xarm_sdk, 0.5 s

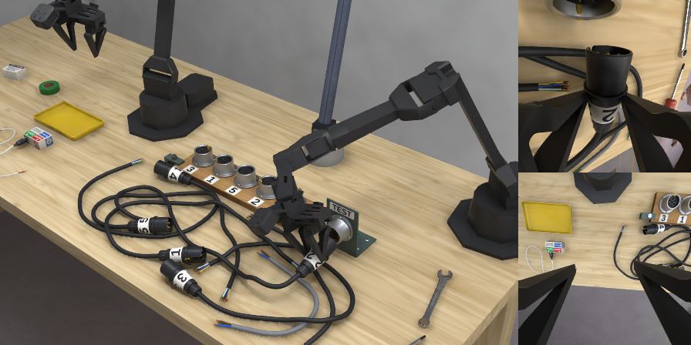R 300 -471 320, -3 -2 -100, 1 100 -2, 66. L 408 204 64, 12 41 -90, 22 88 43, 35. Camera 1398 772 1069, -67 -47 -57, -55 84 -5
right.set_servo_cartesian([300.5, -471.4, 320.4, -178.7, -1.5, 179.2])
right.set_gripper_position(850)
left.set_servo_cartesian([407.8, 204.0, 64.1, 154.8, 0.9, 165.2])
left.set_gripper_position(454)

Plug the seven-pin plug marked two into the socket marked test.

right.set_servo_cartesian([300.3, -471.4, 320.4, -178.7, -1.6, 179.2])
left.set_servo_cartesian([398.1, 197.6, 61.1, 126.7, -0.9, 166.2])
left.set_gripper_position(397)
